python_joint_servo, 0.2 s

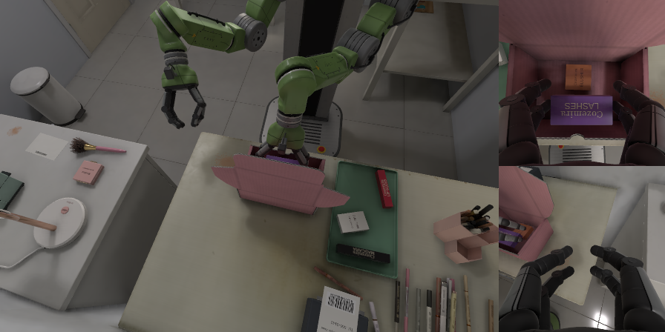R joints 34 -24 60 93 74 -114 89, 527 -321 154, 72 23 -66, 31 -95 0, 26, tips 18 -21 147, 18 21 146, -18 21 146, -18 -21 146. L joints -31 4 52 60 26 -114 153, 588 -46 73, 44 -2 -90, -5 -100 0, 93, tips 18 55 147, 18 -54 147, -18 -55 146, -18 56 146. Torso joints 589. Base. Camera 888 -16 691, -43 -17 -89, -22 97 -8
right.servo_j([0.594, -0.418, 1.051, 1.616, 1.286, -1.982, 1.559])
right.gripper.move(0.026)
right.move_thumb(0.018, -0.021, 0.147)
right.move_index(0.018, 0.021, 0.146)
right.move_middle(-0.018, 0.021, 0.146)
right.move_ring(-0.018, -0.021, 0.146)
left.servo_j([-0.537, 0.078, 0.908, 1.054, 0.455, -1.997, 2.664])
left.gripper.move(0.093)
left.move_thumb(0.018, 0.055, 0.147)
left.move_index(0.018, -0.054, 0.147)
left.move_middle(-0.018, -0.055, 0.146)
left.move_ring(-0.018, 0.056, 0.146)
torso.move(0.589)
base.move(0.000, 0.000, 0.000)

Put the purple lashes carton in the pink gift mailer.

right.move_thumb(0.018, -0.021, 0.146)
left.servo_j([-0.540, 0.064, 0.854, 1.056, 0.401, -1.899, 2.629])
left.gripper.move(0.094)
left.move_middle(-0.018, -0.046, 0.147)
left.move_ring(-0.018, 0.044, 0.147)
